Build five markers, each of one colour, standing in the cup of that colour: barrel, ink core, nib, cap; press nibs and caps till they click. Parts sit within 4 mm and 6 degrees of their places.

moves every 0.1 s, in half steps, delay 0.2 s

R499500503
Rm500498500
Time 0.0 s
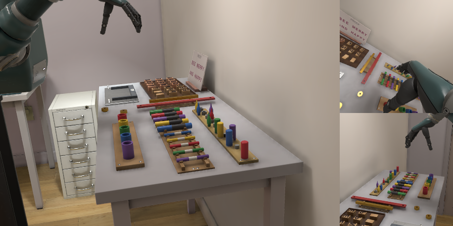C518 R455520545499600500600501505096t515488623i521606624m504606625r487607622l472604602e446473462

Ri498500500m500481499r500489501l500498501
Ri496500500m500456485r500458494l502476507
Ri495500500m502445462r502437467l506446496
Rm502459456r503449447l507439468
Ri498500500m502482469r502477457l505461455
Rl501489465
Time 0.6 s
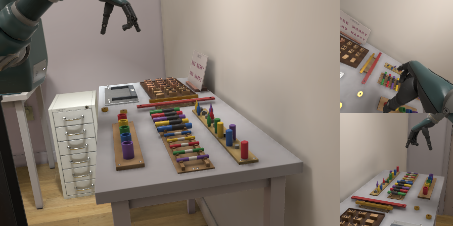C518 R455521545499600500600501505073t515488623i516605624m505548591r489543591l477550598e446473462

Rm500499494r500500496l500500486
Ri500499500m500500495r500501495l500501494
R501502504t500506501i500494501l501501496
R506508506t500511501i500489501
R518518509t500512501i500485501r500500499
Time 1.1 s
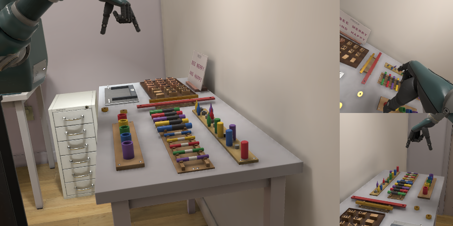C518 R455521545499600500600501505069t515489623i516603624m506544574r490540567l478539561e446473462

R527526512t500513500i500486500
R527526512t500513500i500487500
R518520511t500513500i500487500
R511512507t500513500i500488500
Rt500511500i500488500
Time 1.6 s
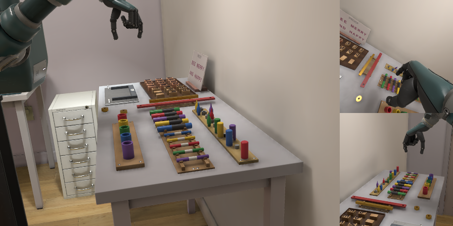C518 R461526548499600500600501505037t515510624i516581625m506544574r490540566l479539560e449477464

Rt500510500i500495500
Rt500509500i500496500
Rt500499500
Rt500503499i500492499m500500499r500500498l500500499
R497498503t500503500i499497500m500500501r500499500l500499500
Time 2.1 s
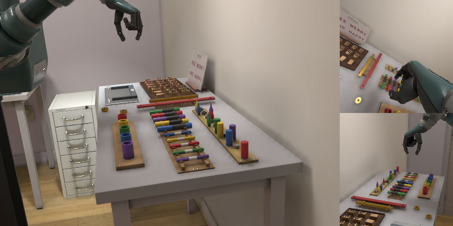C518 R462527548499600500600501505018t515523624i516570625m506543574r490540566l479539560e450477464

R495498504t500505499i500498499m501500500r500500499
Rt500500501i500502500m500500501r500500501l500500501
Rt500501500i500498500
Rt500505499i500494499m500500498r500500499l500501499
Rt500502499i500501500m500501500r501500500l501500500
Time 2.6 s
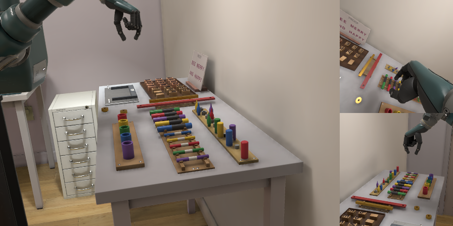C518 R462527548499600500600501505015t515525624i516567625m506543574r490540566l478539560e450477464

Rt500499500r501500500 B500499500
Rm500500501r500500501 B498492500
Ri499501501 B494480500
B489466500
B486456500
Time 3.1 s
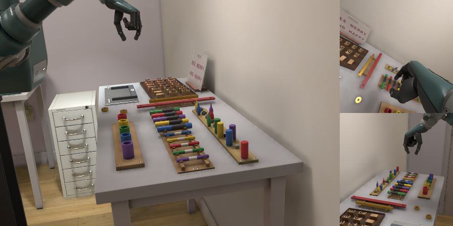C518 R461527546499600499600501505014t515526624i516568625m506544574r490540566l479539560e449477461

B485452500
B486453500
B488459500
B490468500
B494481500
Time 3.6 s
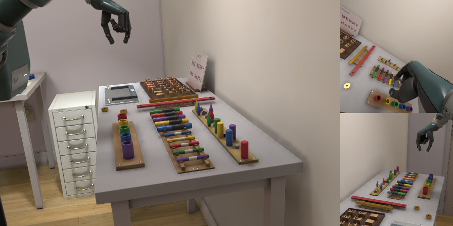C518 R455527520499600500600501505014t515526624i515568626m506543574r490540566l479539560e443477436

hold
hold
hold
hold
hold
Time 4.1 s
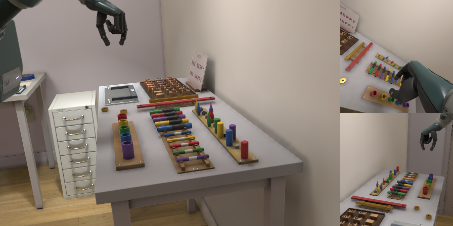C518 R454527517499600499600501505014t515526624i515568626m506543574r490540566l479539560e442477432

hold
hold
hold
hold
hold
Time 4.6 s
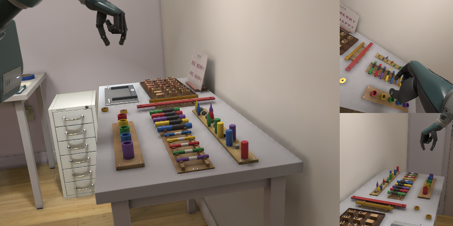C518 R453527515499600500600501505014t515526624i515568626m506543574r490540566l479539560e441477432

R493504504501500504500
R488512508504500511500e503506497
R481520512507500517500e503506497
R476526516511500522500e504510494
R469530522514500529500e506514494
R462532527516502537500e509516495
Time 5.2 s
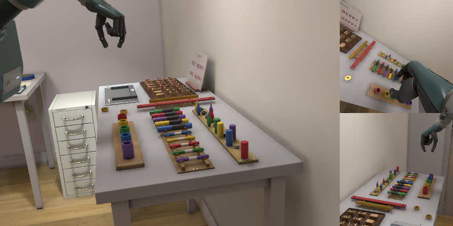C518 R451529517492600503600508505014t515526624i515568626m506543574r490540566l479539560e442478431

R453532532520504544500e509516495
R446528536524508549500e510520493
R444522541526512555500e510524493
R443512545530516560500e510526493
R447500551531522564500e512526490
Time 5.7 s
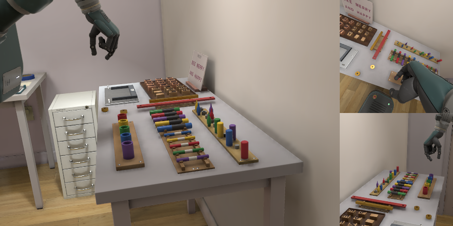C518 R439537525458589520591542506014t515526624i515568626m506543574r490540566l479539560e444482430

R455488556533528569500e512528490
R467476561536534573500e512532492
R487464563537542576500e513536488
R512456563534552579500e513536488
R540454561532558580500e511538488
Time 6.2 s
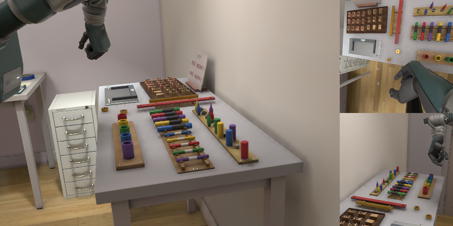C518 R425534540426541553553585509015t515526624i515568626m506543574r490540566l479539560e447489428

R570460553528564581500e510540486
R600472544525572584500e510542486
R625492529521578586500e508538487
R628502520515576587500e509534495
R614500520510568591500
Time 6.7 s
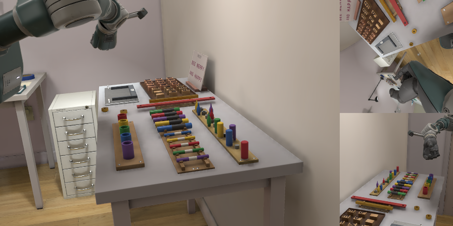C518 R445521557473470592483595526015t515526624i515568626m506543574r490540566l479539560e450499425

R597500521508560596500
R587512516508558598500
R582530505506556597500
R571546498503554596500e507512521
R557556494503554594500e508520518
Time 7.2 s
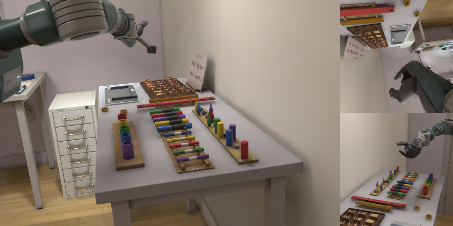C518 R477523561555478580439555557015t515526624i515568626m506543574r490540566l479539560e452504429

R541566489500550592500e509522520
R525570488499548589500e506512519
R512572484497546583500e505514517
R510574474493544571500e506532506
R519576454489538558500e506558494
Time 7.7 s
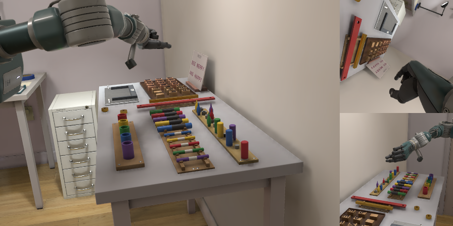C518 R490543556579541545449503586015t515526624i515568626m506543574r490540566l479539560e454509434

R520578439485530551500e503572482
R509578436483522545500e500574479
R494572441484516543500e496572482
R484562449486510540500e493558479
R479556454486506536500e493550485
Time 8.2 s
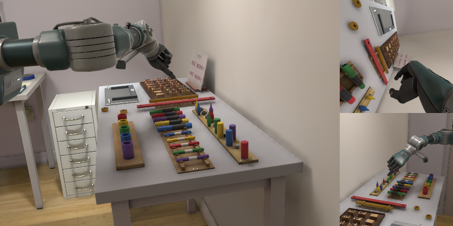C518 R493565541557581517477496597015t515526624i515568626m506543574r490540566l479539560e454526430

R479546461489502531500e492546488
R478534469492500528500e493536490
R480526477494500521500e494528494
R486518483496500514500e494524496
R491508490497500509500
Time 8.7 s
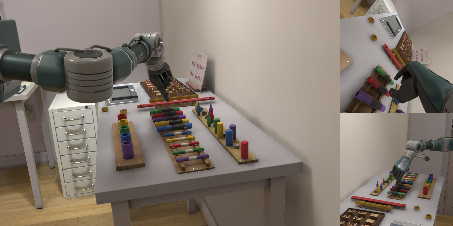C518 R487577530532594507481499598015t515526624i515568626m506543574r490540566l479539560e453535426

hold
R496500501
hold
hold
R497510503
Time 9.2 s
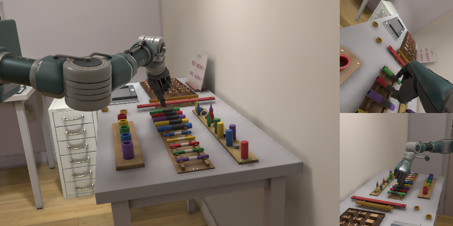C518 R485580527525597505481500598015t515526624i515568626m506543574r490540566l479539560e452538426

R495520504
R495534504
R496542501
R498538501498500501500
R498528501
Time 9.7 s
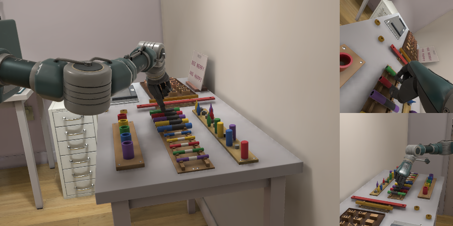C518 R484587528525597505481500598015t515526624i515568626m506543574r490540566l479539560e451542426

hold
R499504503
hold
Rt500504501i501494500
hold
Rt500505500i501493500
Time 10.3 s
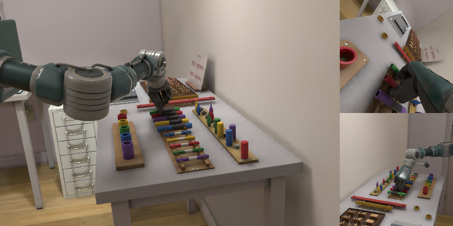C518 R484591528524597504481501598013t515527624i515567626m506543574r490540566l479539560e451544426

Rt500506500i500494500
Rt500506500i500494500
Rt500503499i500496499
Rt500507497i501492497m500500498r500500498l500500498
Rt501510496i502489495m500500497r500500497l500500497
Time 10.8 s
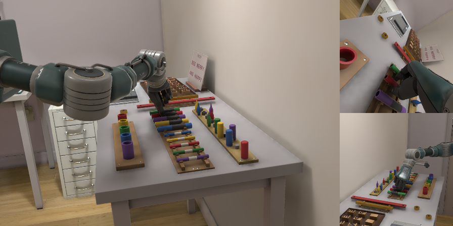C518 R484590528524597504481501598006t515531625i515560627m506543574r490540566l479539560e451544426

Ri502490496m500500497r500500497
Rt501512497i502490497m500500497r500500497l501500497
Rm500500497r500500497
Rm500500497r500500497l501501498
Rt501510497i501489496m500500497r500500497l500500498
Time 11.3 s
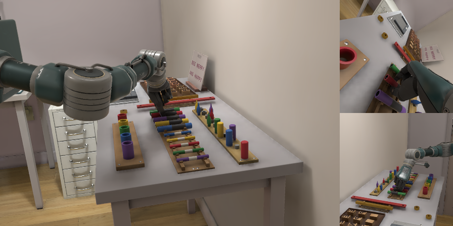C518 R484591528524597504481501598004t515532624i516559626m507544570r490540562l479539556e451544426

R498490501
R498474501m500500497r500501497l500500498
R498462501502502506500
R496462499505508517500i502490497m500500497l500501498
R494468496507512529500
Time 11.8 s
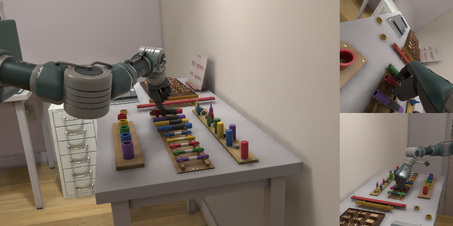C518 R484586528523597504482500598005t515532624i516559625m507544565r491540558l479540553e451542426

R494474494508516533500m500501498r499501499l500501499
R492476494509516535500
R489478493509516535500
R489478491509516535500r500501499l500501499e497502490
R486478490509516535500
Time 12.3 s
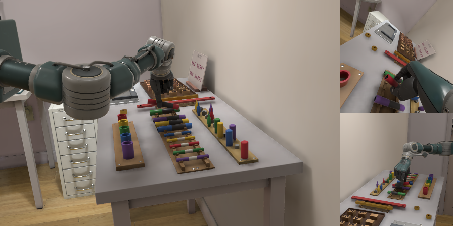C518 R482579526494599511497489599005t515532624i516559626m507545563r490541557l479541551e451543425

R486478488508516533500
R484478488508516533500
R482478489509516535500
R479480488509516535500
R479482486511516534500
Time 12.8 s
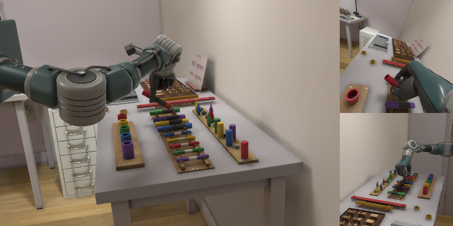C518 R477572523466591522517483597005t515532624i516559626m507545563r490542556l478542551e449545420

R476482485511516534500
R476482485508516533500
R475486487508514533500e483510472
R475486487509514535500
R474488485509516535500
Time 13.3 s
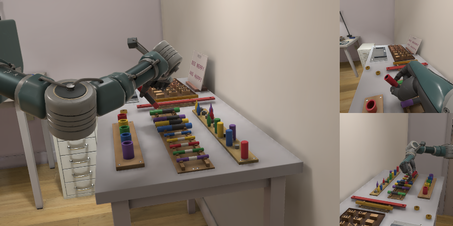C518 R471567519444574536536483592005t515532624i516559626m507545563r490542556l478542551e444549413

R472490486509516535500
R470494486509516535500
R471496488509516535500
R471498488508516533500
R472500490508516533500
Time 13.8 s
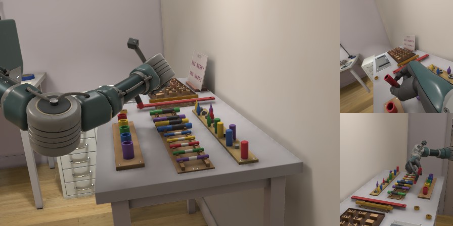C518 R464564516431552550552490584005t515532624i516559626m507545563r490542556l478542551e439553406

R472504490510514532500
R470508491509512527500
R468510493504508518500t502511498r500501500e475508474
R475506495503504510500e484502482
hold
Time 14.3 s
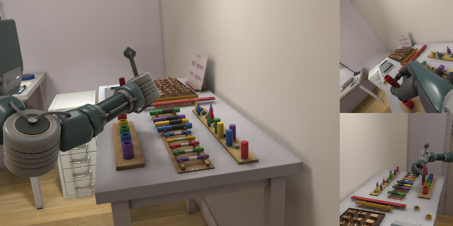C518 R456564513427527562565500576005t515532624i516559626m507545563r490542556l478542551e429559397

hold
R499500503
hold
R497502503498500501500
R497502503497500499500
R497504505497500499500
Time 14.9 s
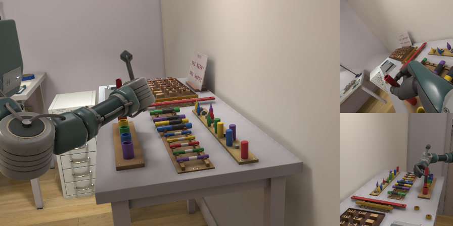C518 R454565512427525563565501576005t516532625i516559626m507545563r490543556l478542551e428559396

R497506505496500499500
R497508505496500499500
R497508503
R497510503
R499512503
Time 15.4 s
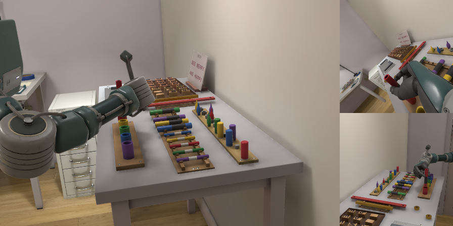C518 R454566513427527562565503576005t516532625i516559626m507545563r490543556l478542551e428559396

R498512501
R498512501
R498510501
R497510503
R497510503
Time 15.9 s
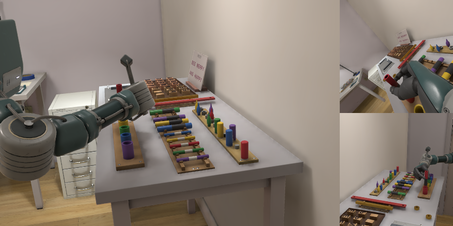C518 R454570513427527562565503576005t516532625i516559626m507545563r490543556l478542551e427560396

R499512503
R498512501
R498512501
R498510501
R499510503
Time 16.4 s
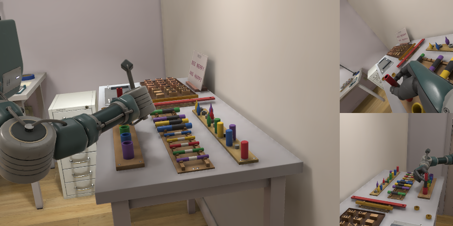C518 R454573513427527562565503576005t516532625i516559626m507545563r490543556l478542551e427562397

R499510503
R499512503
R498512501t501505498i501494498
R496510501t499500500i500499500
R497506503t500499500i500501500
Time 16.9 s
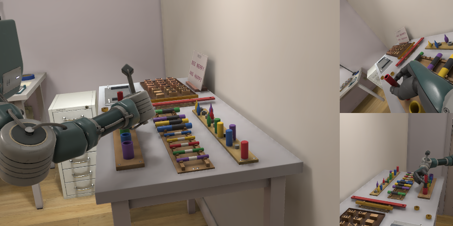C518 R454575513427527562565503576005t516532625i516559626m507545563r490543556l478542551e426563397

R499502503t500499500i500502500
Rt501499500i500502500
R498500501t500498500i499503500
Rt500495500i499506500m500499504r500498503l500499503
Rr500497504
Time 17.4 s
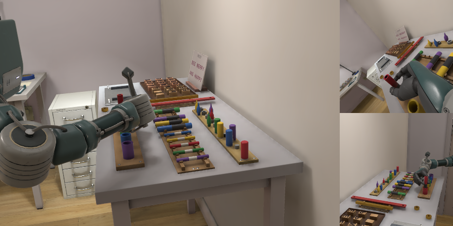C518 R454577513427527562565503576009t516530625i516562626m507545563r490543556l478542551e426564398

Rt500498500m500499508r500498506l501498506
Rl500499503
R502494499t500505499i500497499m499500507r500500506l501499505
R508482493t500509498i500492498m499500503r500500503
R519472486499498496500t500502500i500498500m500500502r500500503
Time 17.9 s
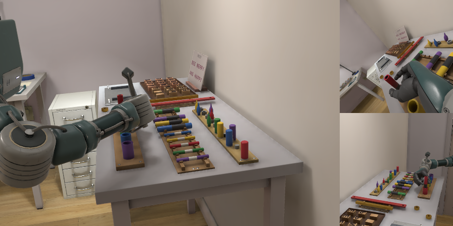C518 R454577513427527562565503576014t515526625i515568626m507543571r490540562l478540556e426564397

R524470478495494485500t500503499i500497499r500500501
R526474475492488475500t500506498i501494498m500500497r500500498l500500498
R524482476492484469500t500499500i499500500m500500501r500500501l500500501e521470502
R524488478492484467500t500502500i500498500m499500500r500500499l501500500
R525492473491484465500t500504499i500496499m500500498r500501498l500501498
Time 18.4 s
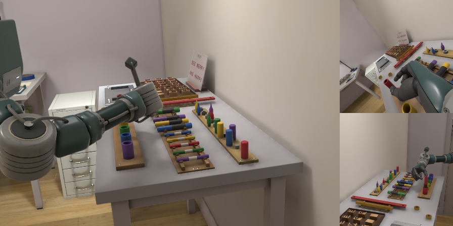C518 R460571507427539557561498580002t515534623i516560624m506543572r490540565l479539558e430558397

R528494470491484465500t500507498i501493498r500500497l501500497
R531496465489484466500t499496501i499504501m500500502r500500502l500500501
R533498464489484466500m500500502r500500502l500500502
R534498462492482467500t500493502i499506502m500500502r500500502l500500502
R533502460492482467500m500501501r500500501l500500501
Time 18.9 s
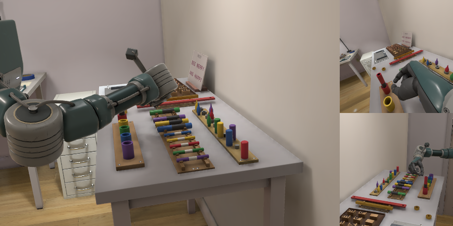C518 R468571498437565542546487588001t515535623i516560624m506543572r490540565l479539558e433552398

R535502457491484465500
R535504457491484465500m500500501
R535504457489484466500e505478496
R535506459489484466500e505478496
R535506457491484465500e503482495
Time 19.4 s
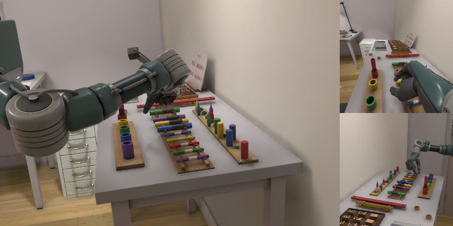C518 R479572486455585528526483595008t515530624i515563625m506544574r490540566l479539559e435547397

R531508459491484465500
R530508461489484466500
R528510464489484466500
R527510466491484465500
R525510467491482465500
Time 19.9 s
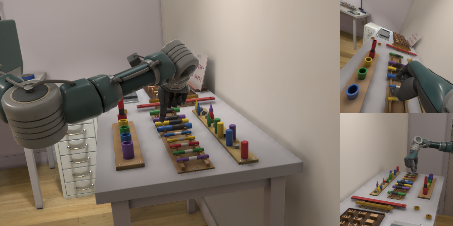C518 R490575474482597515507486599008t515530624i515563625m506543574r490540566l479539559e435544396

R522512470489482466500
R517512476490484468500
R512512479492486467500
R509514482493486471500
R507514489493490479500
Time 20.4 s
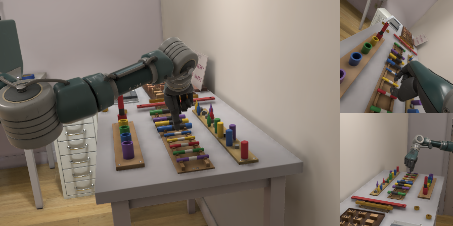C518 R497579466511599506488495599008t515530624i515563625m506543574r490540566l479539559e432544392

R504512494496494489500
hold
hold
hold
R499508503
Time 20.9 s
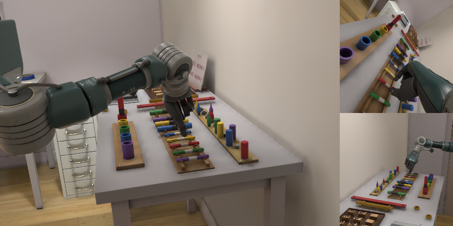C518 R499582463524597504481500598008t515530624i515563625m506543574r490540566l479539559e430545391

R499520504502500499500
R497534505
R499538504
R499534503e498506501
R499524503e497502499
